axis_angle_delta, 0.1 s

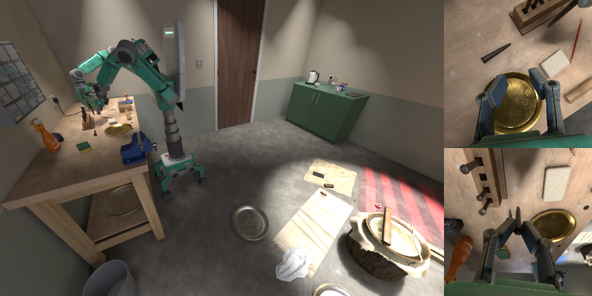R 573 -88 1062, -1 23 -97, -98 17 5, 11. L 508 63 1048, 35 -38 -86, -30 -91 28, 35. Base. Camera 301 1504 1515, -42 -71 -57, -86 50 1

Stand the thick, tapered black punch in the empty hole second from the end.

right position: 3.8 -2.5 -0.5; rotation: -0.89 0.03 -0.45 12.1; gripper: 0.0
left position: 1.8 -0.4 -1.3; rotation: -0.04 0.30 0.95 21.5
base: 0.0 0.0 0.0
